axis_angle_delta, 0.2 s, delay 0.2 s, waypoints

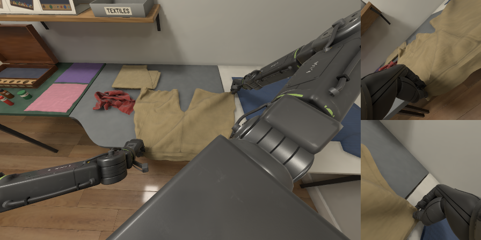R 327 -673 31, 8 -6 -99, 79 -61 10, 0, tips 14 28 104, 18 43 106, 3 39 106, -11 38 103, -24 40 91. L 363 -50 21, 3 -3 -100, -73 68 -5, 0, tips 12 -31 105, 19 -44 106, 3 -43 107, -11 -38 102, -23 -40 92. Base. Head -41 54. Camera 107 -50 535, 44 -38 -81, -66 -75 0

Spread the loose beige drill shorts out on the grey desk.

right position: 0.1 0.1 -0.2; rotation: 0.71 0.70 0.04 1.2; gripper: 0.0; thumb: 0.4 3.4 -1.8; index: -0.2 -2.1 -1.0; middle: 0.2 -1.0 -0.6; ring: 0.0 0.1 -0.1; little: 0.0 0.0 0.0
left position: 0.0 0.0 0.0; rotation: 0.16 0.14 0.98 0.4; thumb: 0.5 -3.6 -2.0; index: -0.4 2.3 -1.2; middle: 0.1 1.4 -0.8; ring: 0.0 -0.2 0.1; little: 0.0 -0.1 0.0
head: 0.1 0.0
